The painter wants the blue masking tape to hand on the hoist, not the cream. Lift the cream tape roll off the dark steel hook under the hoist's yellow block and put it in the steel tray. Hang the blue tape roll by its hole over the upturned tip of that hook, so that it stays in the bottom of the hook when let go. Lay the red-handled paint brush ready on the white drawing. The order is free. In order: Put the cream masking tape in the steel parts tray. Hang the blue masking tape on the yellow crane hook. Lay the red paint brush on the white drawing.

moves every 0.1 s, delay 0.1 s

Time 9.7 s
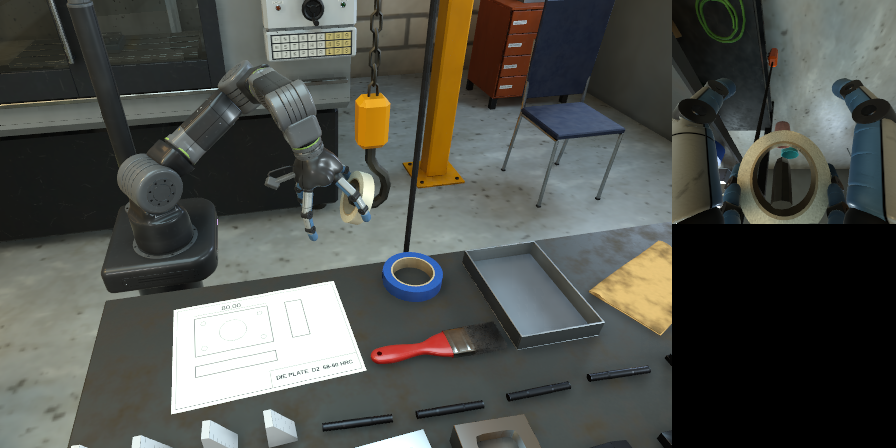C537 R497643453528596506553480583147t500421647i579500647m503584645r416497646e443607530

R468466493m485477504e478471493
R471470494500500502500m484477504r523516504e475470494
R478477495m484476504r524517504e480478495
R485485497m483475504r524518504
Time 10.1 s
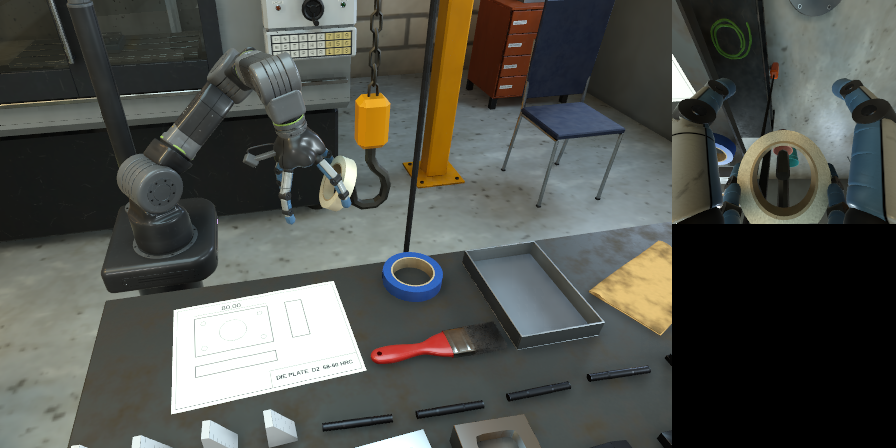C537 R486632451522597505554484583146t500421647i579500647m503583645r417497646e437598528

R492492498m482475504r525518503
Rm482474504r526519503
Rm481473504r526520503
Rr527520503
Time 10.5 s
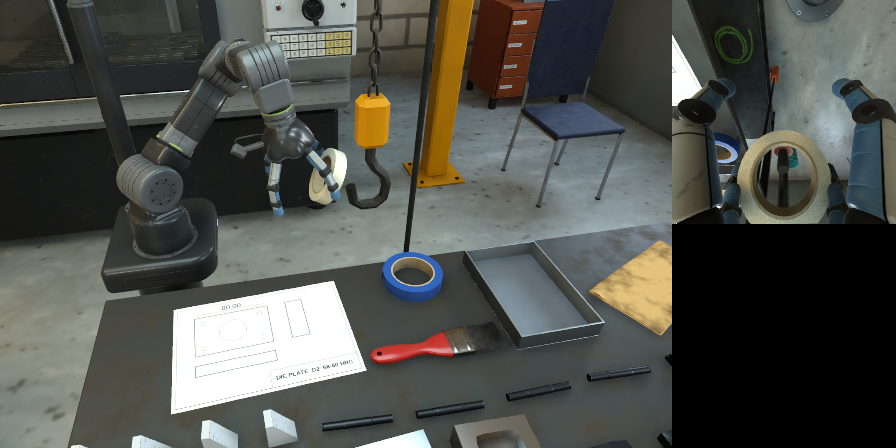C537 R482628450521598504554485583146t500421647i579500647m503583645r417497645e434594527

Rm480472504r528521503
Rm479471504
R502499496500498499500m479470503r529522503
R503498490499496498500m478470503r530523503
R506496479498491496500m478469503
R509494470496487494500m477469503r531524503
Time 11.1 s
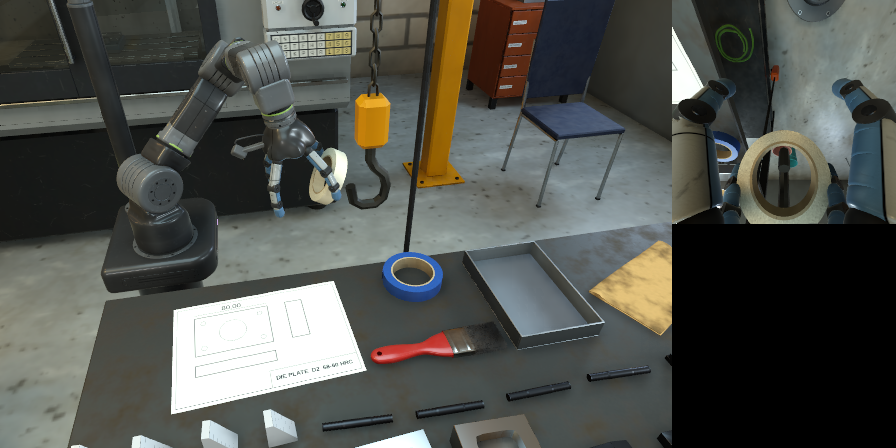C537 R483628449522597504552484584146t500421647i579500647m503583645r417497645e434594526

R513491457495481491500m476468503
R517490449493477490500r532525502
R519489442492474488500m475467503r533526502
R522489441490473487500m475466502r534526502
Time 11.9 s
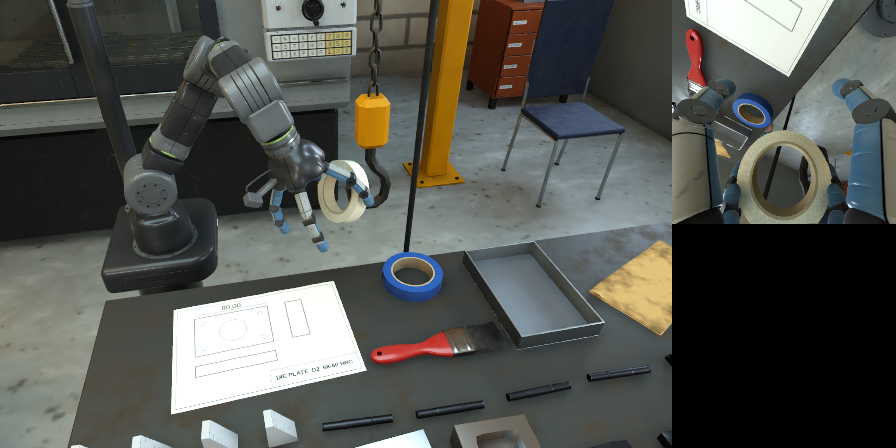C537 R495621415542591505497495600145t500421647i579500647m503583645r417497645e434583494

R533493456483472485500m472463502r537529501
R535494460482473486500r538530501
R536496466481473486500m471462501
R538497470480474486500m470462501r539531501
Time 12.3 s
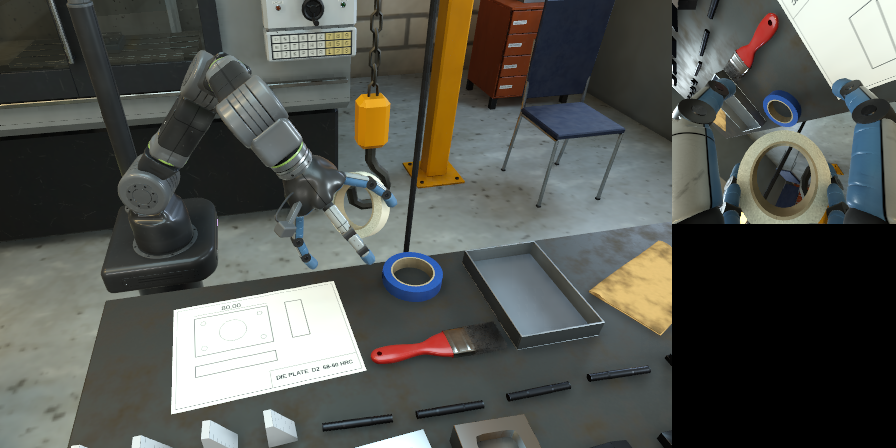C537 R506618399554584505465518592145t500421647i579500647m503583645r417497645e437586478

R540499475479475486500m470461501r540532500
R542500480478476486500m469461501
R544501485477477487500m469460501r541533500
R545502489476478487500m468459500
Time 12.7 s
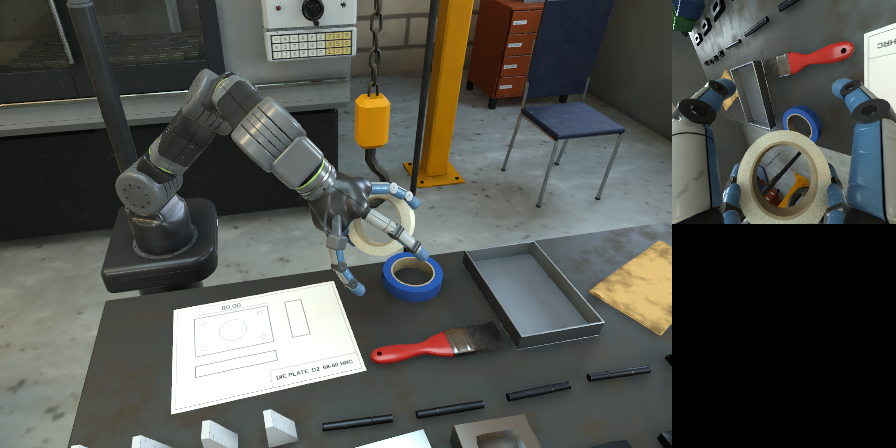C537 R520617389566575503444546569145t500421647i579500647m503582645r417497645e440592467

R547503494475479487500r542534499
R548504498474480488500m467458500
R551505504473480488500r543534499
R552507508473481489500m467457499r544534499
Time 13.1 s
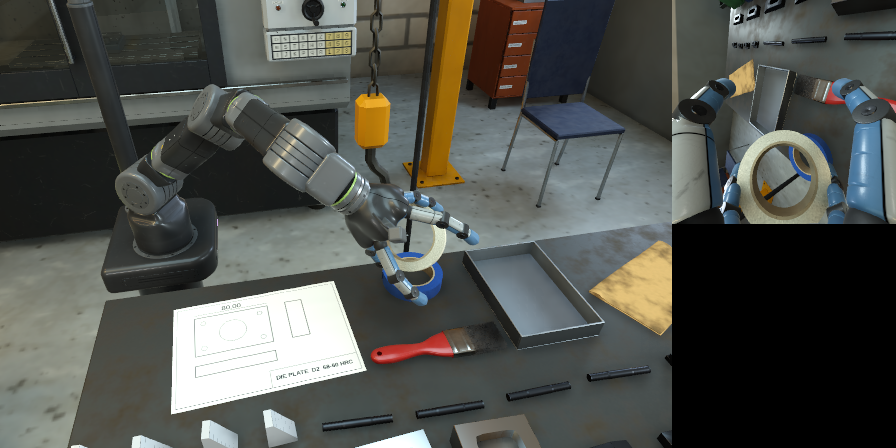C537 R536617386575566501438571535145t500421647i579500647m503582645r417497645e444597462

R553507513472482489500
R554508517471484489500m466456499r545534499
R556509522471485489500
R557510526471486490500m466456499r546534499
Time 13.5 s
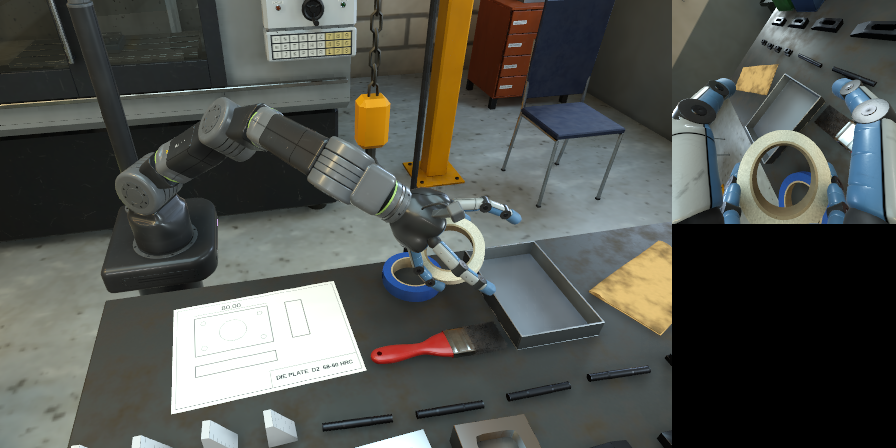C537 R555619389583555498445583494145t500421647i579500647m503582645r418497645e448603461

R557510529471487491500m466455499
R556511532471488491500r546534498
R554511533472489492500m466454499r546534498
R550513531474490492500r547534498
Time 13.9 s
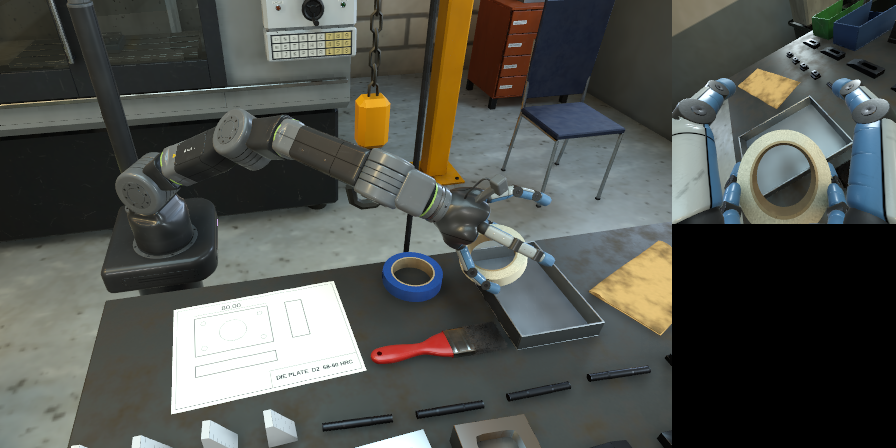C537 R576623398589545495458579456145t500421647i579500647m503582645r418496646e454610464

R539520524480493494500
R525527515487495496500r547534498
R512530507r547534498
R504529503
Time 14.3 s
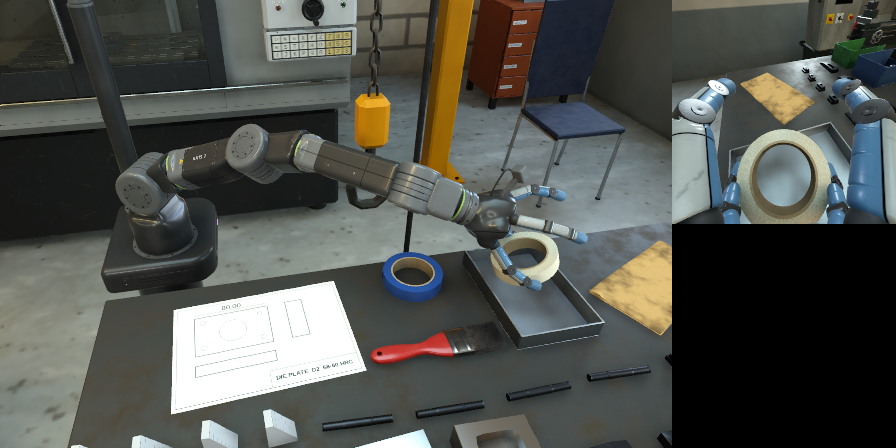C537 R591629407593536493469567433144t500421647i579500647m503581646r419495646e459618465

R501525502r546534498
R500518500e504504507
R500510500
hold
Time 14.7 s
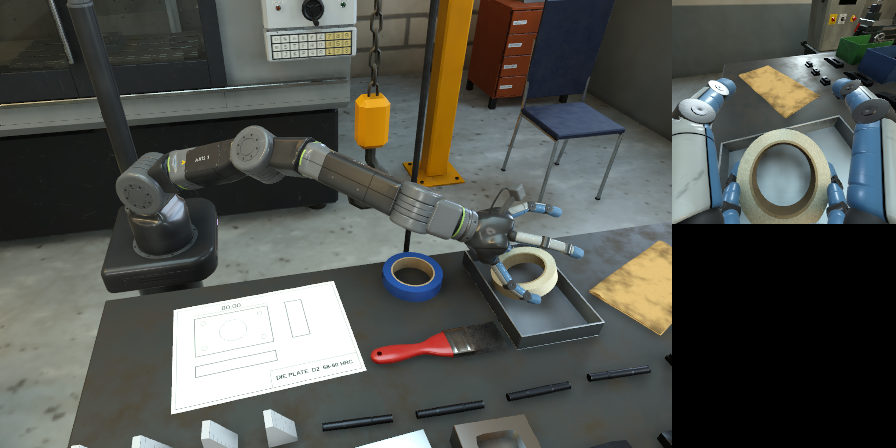C537 R592638408593535493470566432144t500421647i579500647m503581646r419495646e460620467

Rm466455498r546534499
R500502500m466456498r545537498
Rm466456498
Rt500497500i504500500m466458500r541538499
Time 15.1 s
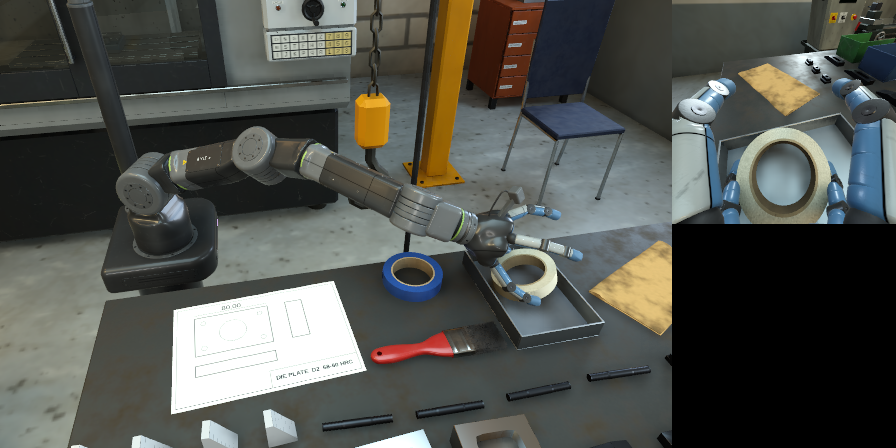C537 R592639408593536493469566431143t500421647i579500647m504580646r421493646e461621468

R501500500t500491499i509500499m465465503r534539502
R502499500t500486495i514500495m465474502r525539501
R502497499t500483492i516500492m466483500r516538499
R502496499t500483489i518500489m467491497r507534497
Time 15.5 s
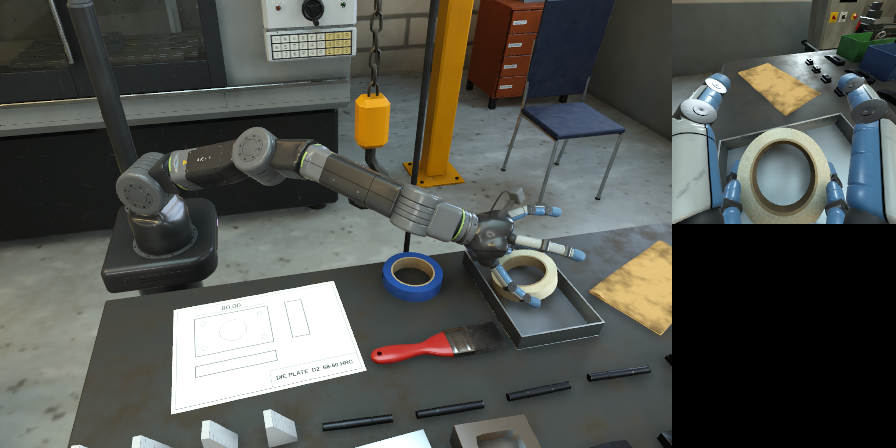C537 R592639408593536493469566432150t500412645i587500645m503583647r419494647e461621468

R502495499t500483488i517500489m470498495r499533494
R503496500m475497496r501525495
R503497499t500495496m480495498r503519498
R502498500t500500499m484495499r505514500
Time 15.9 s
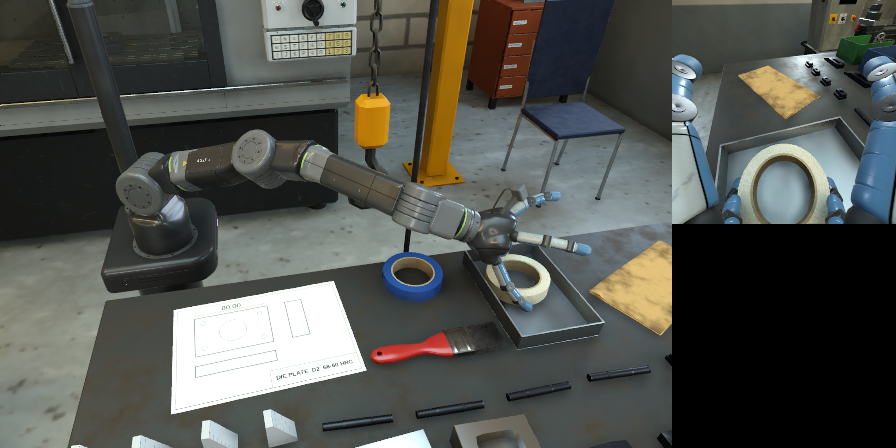C537 R593637408593536493470566432150t500392632i607500634m488599637r400512637e461622466

R502499500m488495500r505510501
R502499500m491495501r505508502
R502498499m494495502r505505503
R503498499m496496502r505503503
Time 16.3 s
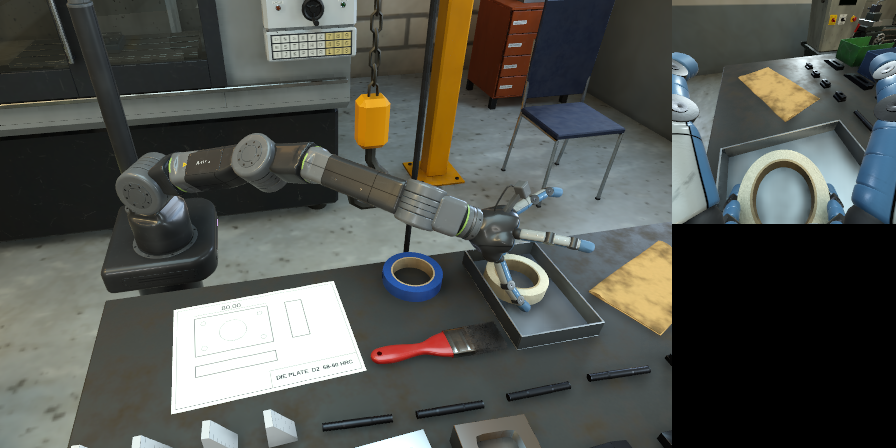C537 R594636408593536493470566431150t500392631i609500632m484604634r395515633e461623464

R503497499m498496503r505501504
R503496500m500497503r505499504
Rm502497503r504498503
R500498500m503497503r503497503
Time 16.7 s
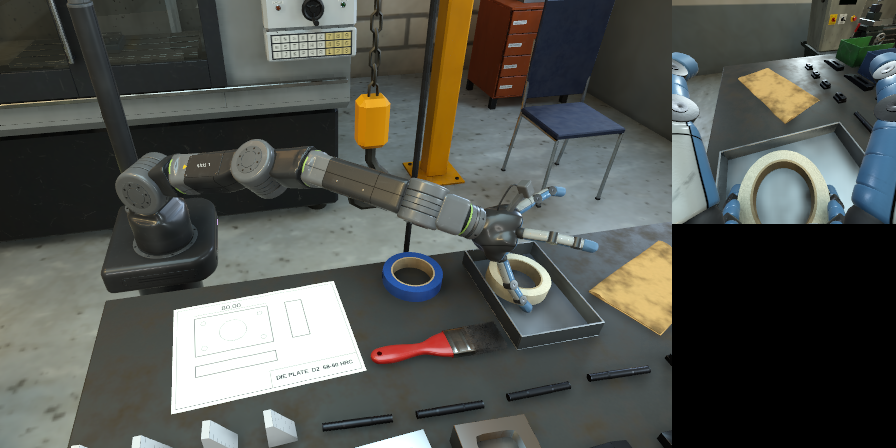C537 R595635407593536493469566432150t500392631i609500632m485606633r394514633e461625462

Rm504498502r502496502
Rm505499501r500496501
Rm506502499r498496499
Rm508504497r496493497
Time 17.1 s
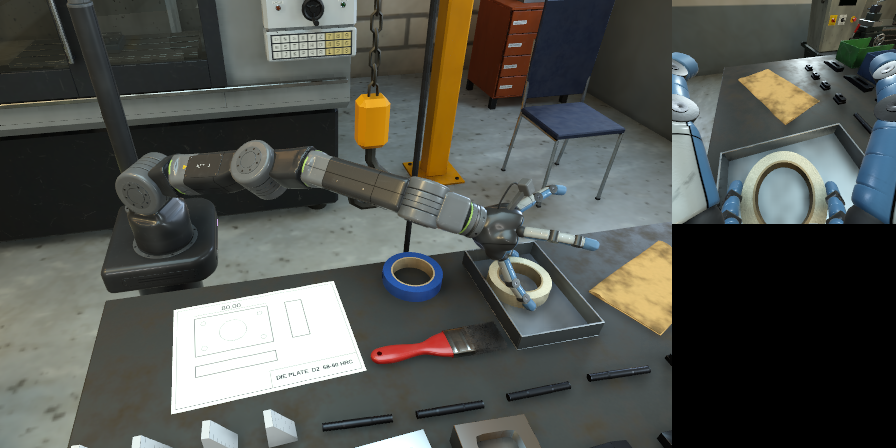C537 R595635407593536493470566432150t500392631i609500632m490604635r396509636e460625461

Rm508504497r496493497
Rm506503498r497494497
R500496500r498497498
R500491500
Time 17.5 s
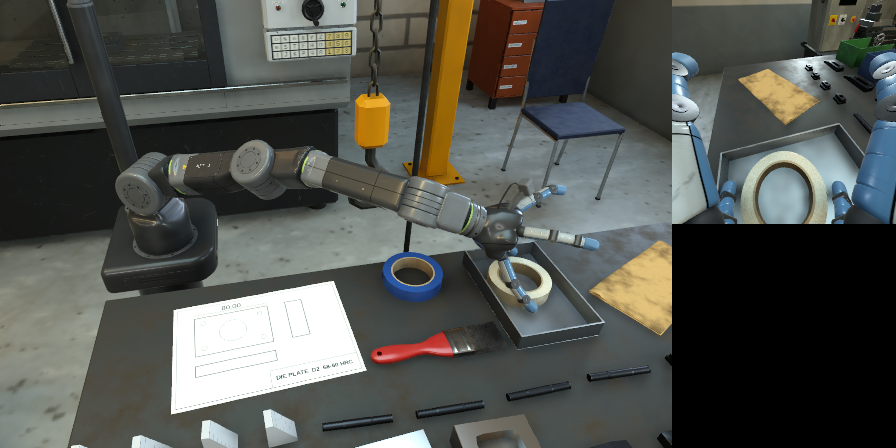C537 R595635407593536493470566432150t500392631i609500632m499608633r392501633e460625461

R500482500
R499475500t500503502i497500501m500498501r503500501e491509473
R495477503500500502500t500505504i494500503m500495503r505500503e495496490
R489484506500500504500t500505504i495500503m500495503
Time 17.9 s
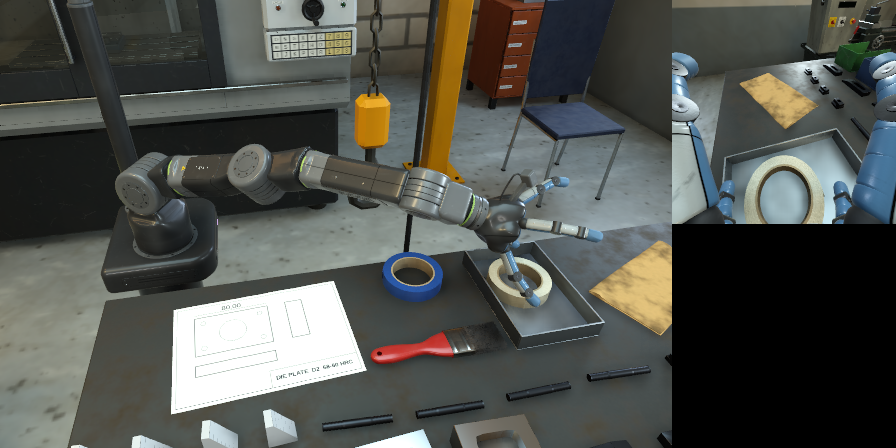C537 R595629407593536493469566432150t500392631i608500633m500609632r393500633e459627457

R486490511500500506500t500501501i497500502m500497502r504500502
R483494511500501507500t500506503i490500505m500490505r511500506
R477496512500501509500t500499500i499500501m500499500r501500501
R465501517501501513500t500500501i502500499r497500499
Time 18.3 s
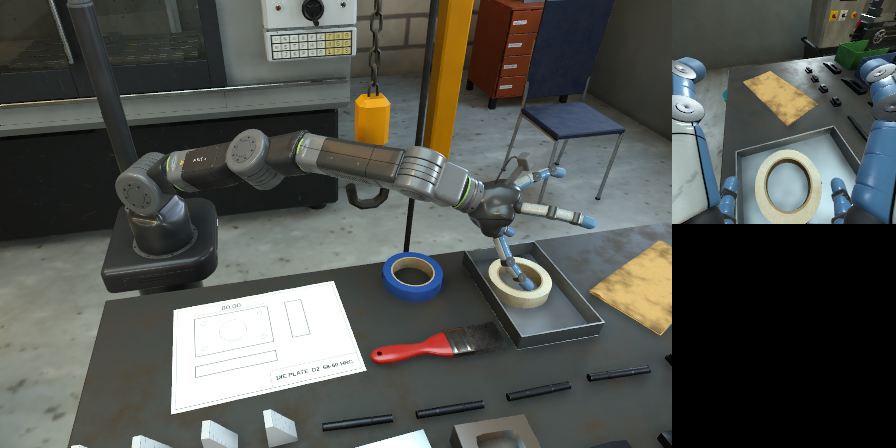C537 R590625410591541493465564432150t500397635i601500636m500603636r400500637e459619464

R453506517502501518500
R446509514502502521500m500502499
R445510505502502522500r499500499
R446509497502502521500
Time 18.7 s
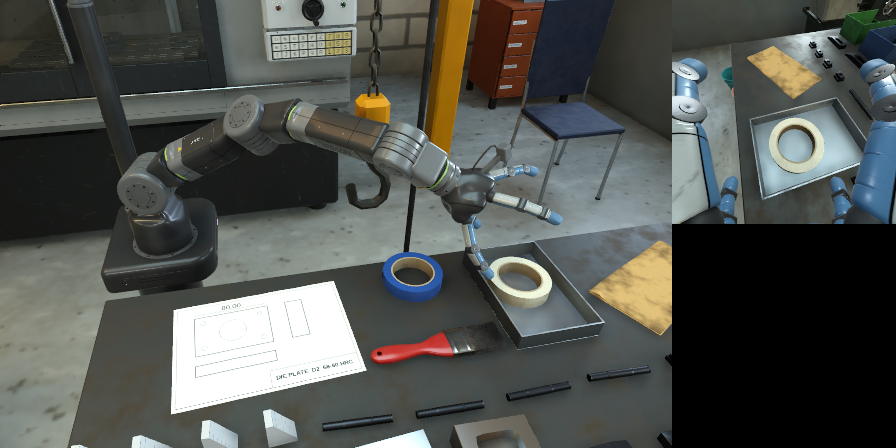C537 R576627416582557493453558433150t500397636i603500636m500603635r397500636e456606479

R450509491502502519500
R456507489501502517500
R467506490501501513500
R477504492501500509500
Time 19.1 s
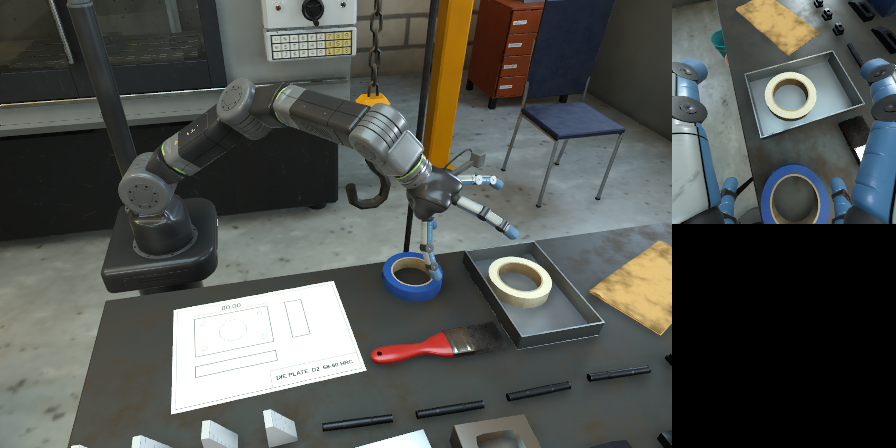C537 R558630414567574492440548436150t500397636i603500636m500603635r397500635e453601483

R487503495501500506500
R493501498
R498500499
hold
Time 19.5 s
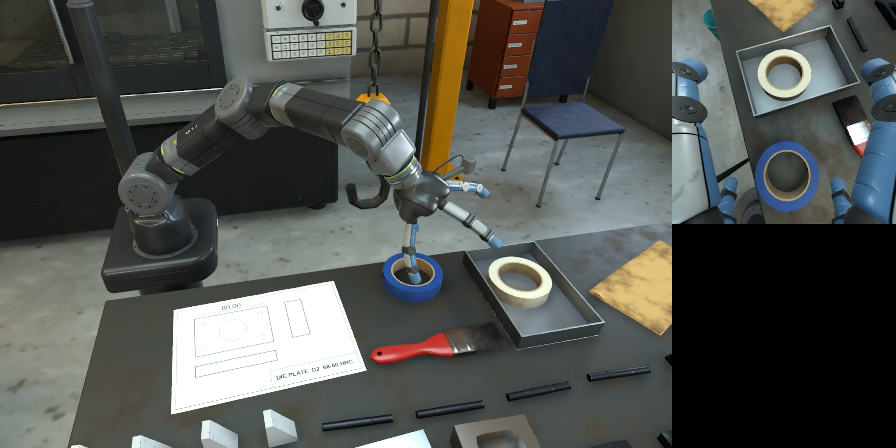C537 R551631412560580493436543436150t500397636i603500636m500603635r397500635e452600482

hold
hold
R499504500
R499509499
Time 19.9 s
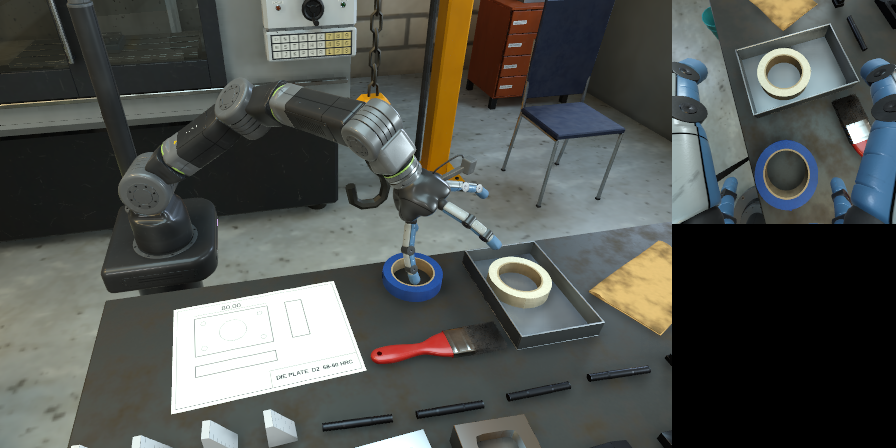C537 R551631412560580493436543436150t500397636i603500636m500603635r397500635e452600482

R498517498
R498524498
R498528499
R499529500
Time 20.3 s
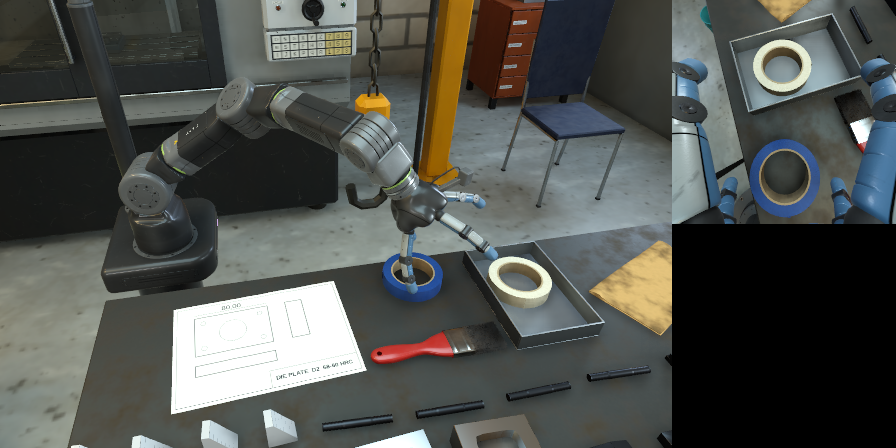C537 R550638412560580493436543437150t500397636i603500636m500603635r397500635e452600483

R499523499
R500517500
R500508500
hold
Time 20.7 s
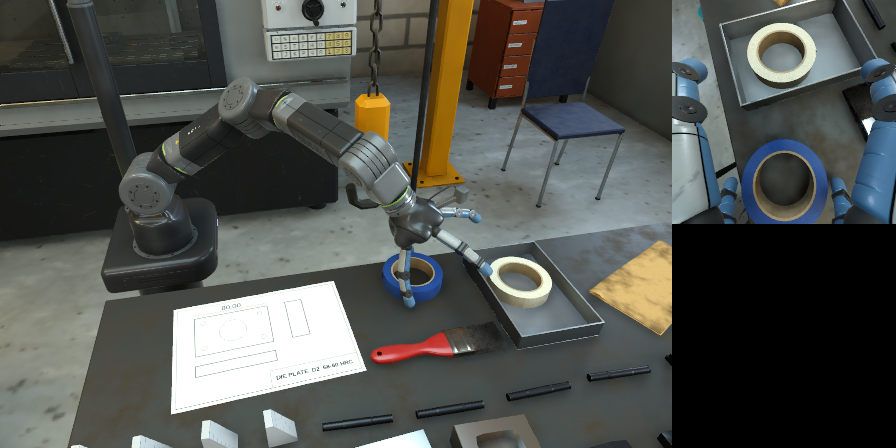C537 R550645411560580493436543436150t500397636i603500636m500603635r397500635e453601485

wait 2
Rt500507505i495500504m500495504r506500504
Rt500513509i489500508m500489508r511500508
Rt500514508i488500508m500488508r512500508
Rt500512506i487500508m500487508r512500507
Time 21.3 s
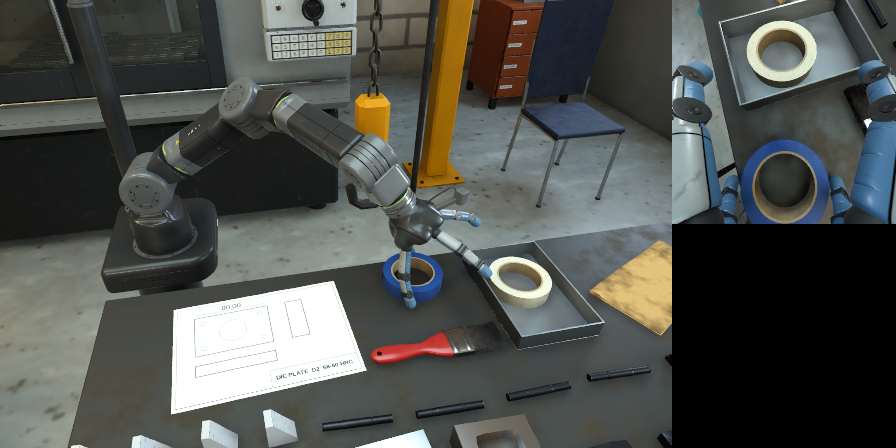C537 R550646411560580493436543436150t500401639i601500637m500601637r399500637e453601485

Rt500509503i487500505m500488505r512500505
Ri488500503m500488504r511500503
Rt500504500i497500501m499501499r510501502
Rt500503500i497500500r503501502
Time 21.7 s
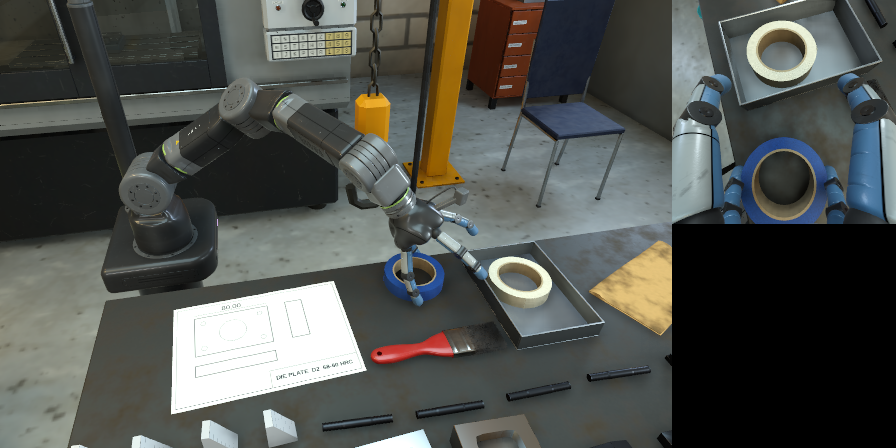C537 R550646411560580493436543436150t500417647i583500646m502587645r413499645e453601485

Rt500498500i497500501m498493503r505502503
R500500500i487500503m499481506r513502504
Rt500505502i479500504m499471507r525502505
Rt500512503i473500503m497466506r532503504
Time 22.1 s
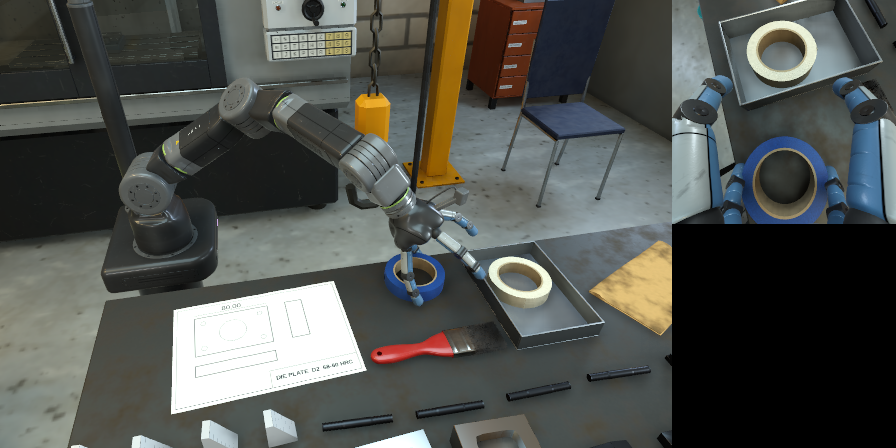C537 R550646411560580493436543437150t500416647i578500648m503586645r417497646e453601485

Ri479500502r529505504
hold
Rt500494498i524500496m491504499r492509499
Rm489506498r490511498
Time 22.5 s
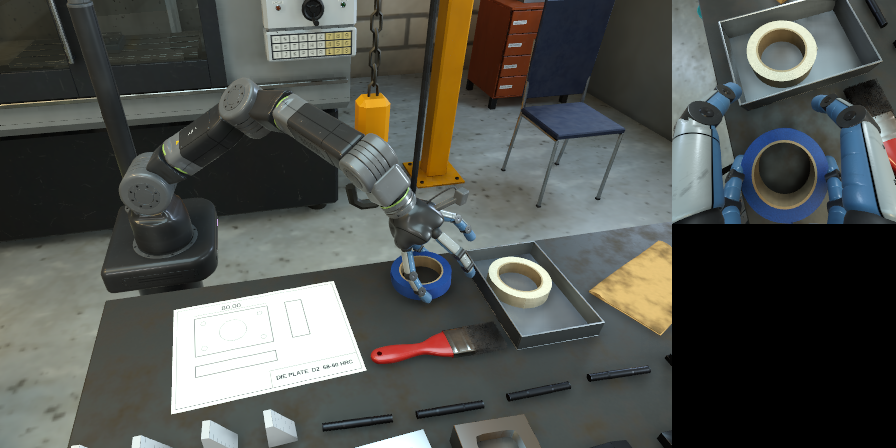C537 R550646411560580493436543437131t500428650i552500651m512575648r428489648e453602485

Rm487506498r490512498
Rt500498499m489501499r496508498
Rt500498499m491497500r500508499
Rt500499499m492495501r503508500
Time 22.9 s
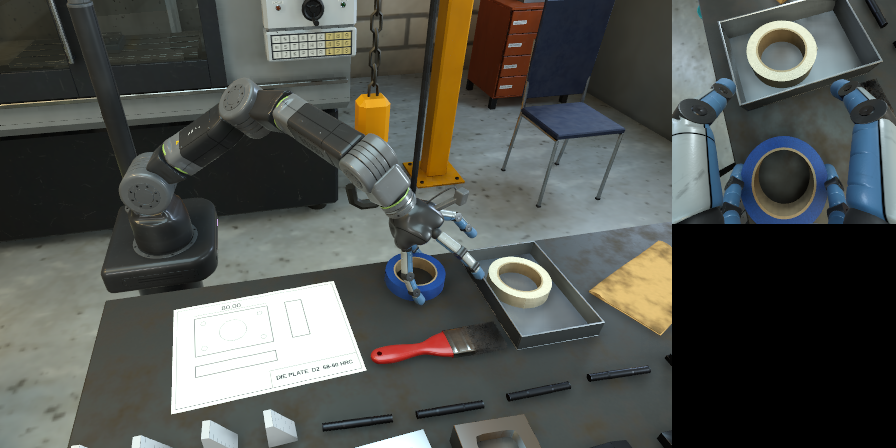C537 R550646411560580493436543437148t500421647i578500647m502585645r415498645e453601485

Rm494493502r506507502
R500496500t500501500m494491503r508506503
R500489500m495490503r510505504
R499479500m495488504r511505504
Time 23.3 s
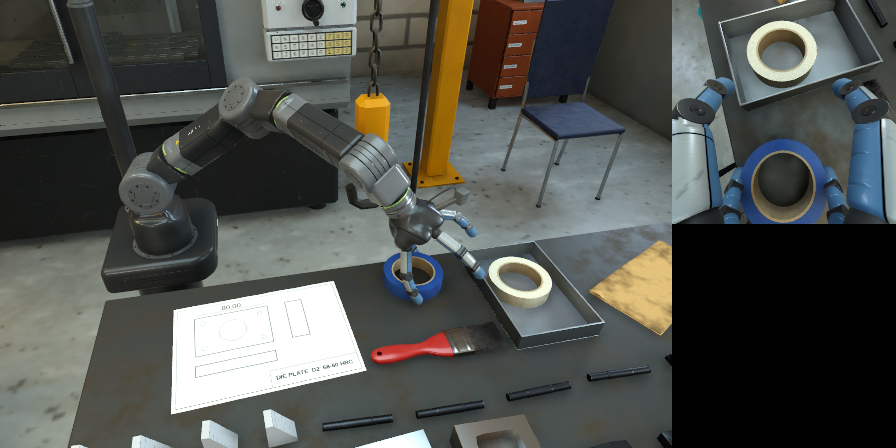C537 R550646412560580493436543437150t500420646i579500647m499586644r412501643e453601485

R499472500m495487504r513505504
R499473500499500500500m494486504r514505504
R500479500m494485504r515505505
R500489500m493485504r516505505
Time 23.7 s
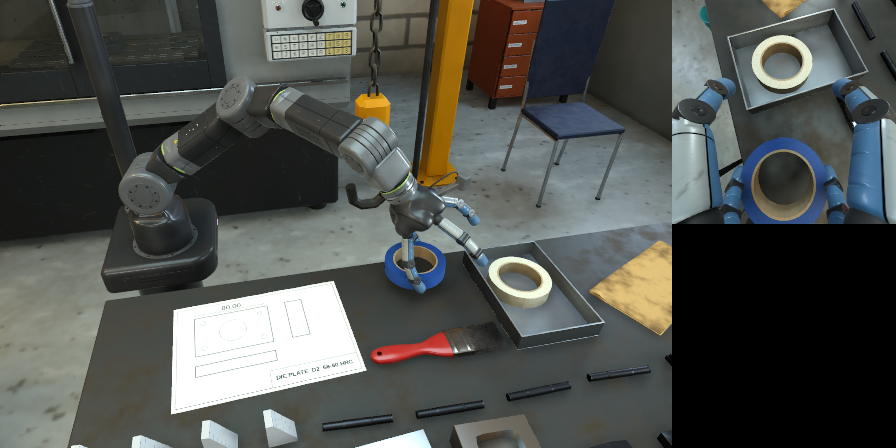C537 R550637412560580493436543436148t500421647i579500647m501585645r414500644e452600484

Rm492484504r516506505
R500499500m491484504r516507504
Rm491483504r516508504
Rm490482504r517509504
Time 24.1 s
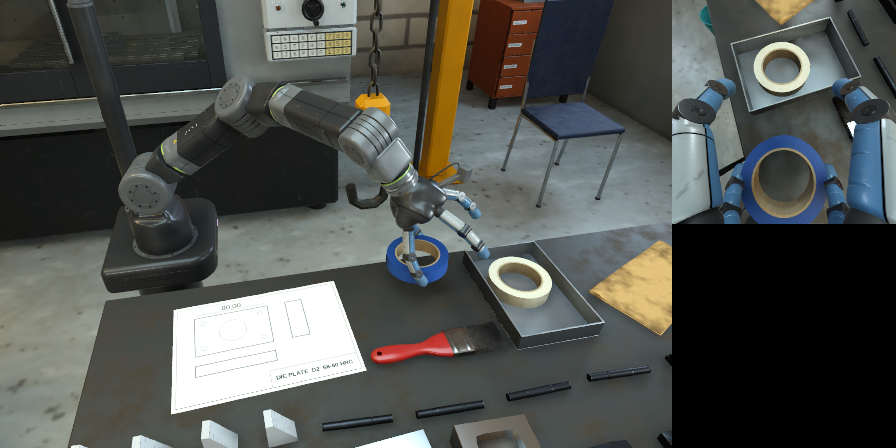C537 R550635411560580492436542436146t500421647i579500647m502584645r417498645e452600483

Rm490482504
R498500499501501500500m489481504r518510504
R494499497503503500500
R486497494506507500500m488480504r519510504
R478496489510511500500m487479504r519511505
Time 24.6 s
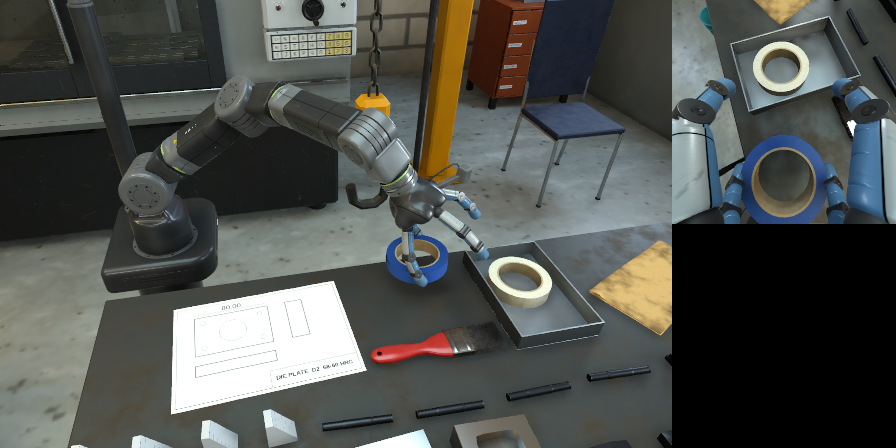C537 R549635411560580493435543438146t500421647i579500647m503583645r418498645e452599483

R469495485514516499500r520511505
R461493480517520499500m486478504r520512505
R455493480520524499500
R453493480522526500500m485477504r521513504
